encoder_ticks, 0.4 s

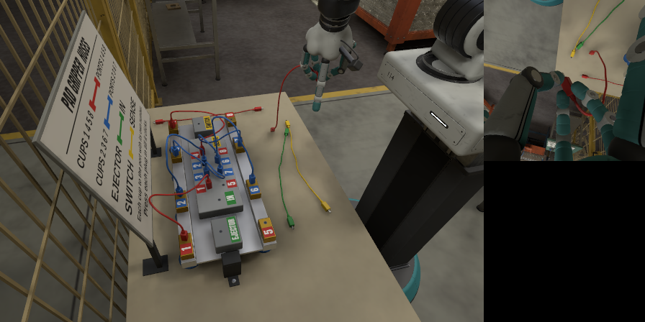R joints 4 -6 140 -20 55 53, 346 -87 285, -14 -27 -95, 73 -68 9, 16, tips 0 -14 147, 112 -36 130, 11 12 148, -11 12 147, -113 -36 129. Torso joints 806. Base. Camera 696 521 668, -16 -67 -73, -97 22 1
2088,1985,3638,1819,2673,2656,16,0,-14,147,112,-36,130,11,12,148,-11,12,147,-113,-36,129,806,0,0,2048

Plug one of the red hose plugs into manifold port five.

1858,1923,3692,1774,2707,3013,17,0,-14,147,114,-37,128,-16,7,135,16,7,134,-113,-37,129,806,0,0,2048
